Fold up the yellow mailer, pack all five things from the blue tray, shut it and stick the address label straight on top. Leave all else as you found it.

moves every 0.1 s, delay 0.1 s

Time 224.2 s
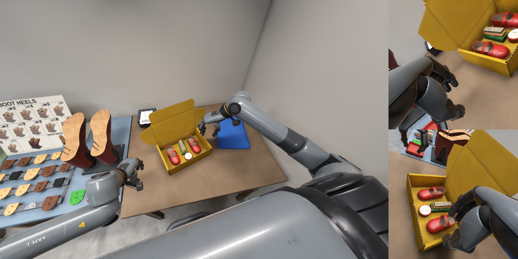C552 R517630348496599487403500526036t517521623i526573624m506573624r485573621e602594284 L438644301500600500509500400037t517480623i526427625m506426625r485426621e375570218 E483552

hold
hold
hold
L500501500
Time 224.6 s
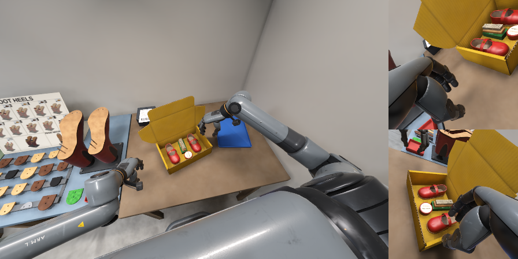C552 R517630348496599487403500526036t517521623i526573624m506573624r485573621e602594284 L438643301500600500509500400037t517480623i526427625m506426625r485426621e375570218 E483552

hold
R509495505499506501500 L494495508501498498500
R527486516498517502500 L482485526502493493500
R537480524496525502500 L474475539504488489500
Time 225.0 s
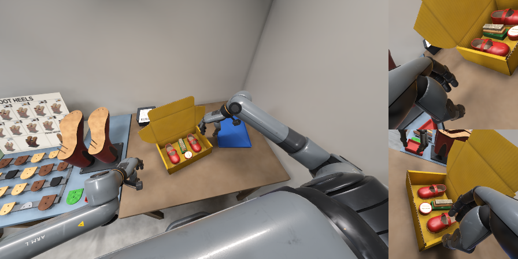C552 R519629349495599486404500529036t517521623i526573624m506573624r485573621e603593283 L437642302501600501510501401037t517480623i526427625m506426625r485426621e375570218 E483552

R535478524496528503500 L474470540504487488500
R528477522496529503500 L478466535504488488500
R519476518496529503500 L482462528505488489500
R510476516496527504500 L486455524505487489500e497478500
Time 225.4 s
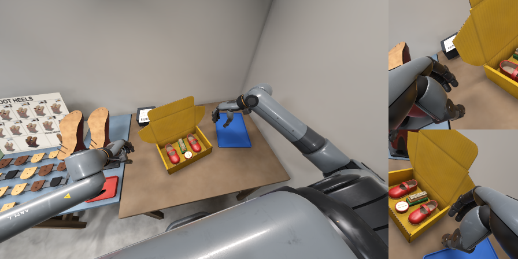C552 R533619359485598484424499565036t517521623i526573624m506573624r485573621e607590278 L427630319518598508528502404037t517480623i526427625m506426625r485426621e373562220 E483552

R501475516495522505500 L492446523505487488500e498476504
R488474522494517507500 L498443522504487488500e499480506
R472473533493511510500e479502536 L504451520504487488500e499488507
R461481541494506511500 L514471518504490490500
